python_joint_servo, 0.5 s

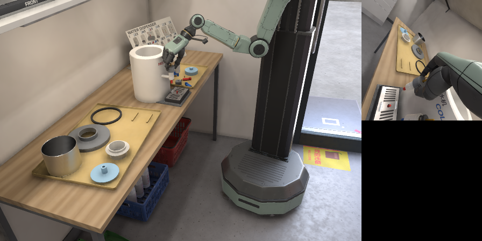R joints 66 9 109 26 -77 -50, 390 -462 1012, 8 -27 -96, 95 -28 15, 18, tips 19 30 148, 20 81 150, 8 52 87, -13 49 78. Torso joints 772. Base. Camera 1676 371 1683, -71 -44 -55, -50 86 -4
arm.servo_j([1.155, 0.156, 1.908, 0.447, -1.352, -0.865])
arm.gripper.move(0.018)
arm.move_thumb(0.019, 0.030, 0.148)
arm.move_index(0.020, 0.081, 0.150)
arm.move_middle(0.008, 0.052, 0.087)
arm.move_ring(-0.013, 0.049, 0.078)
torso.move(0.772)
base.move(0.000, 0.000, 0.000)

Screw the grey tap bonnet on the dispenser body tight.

arm.servo_j([1.101, 0.127, 1.946, 0.300, -1.293, -0.682])
arm.gripper.move(0.002)
arm.move_thumb(0.021, 0.048, 0.144)
arm.move_index(0.023, 0.061, 0.145)
arm.move_middle(0.008, 0.052, 0.079)
arm.move_ring(-0.013, 0.049, 0.072)
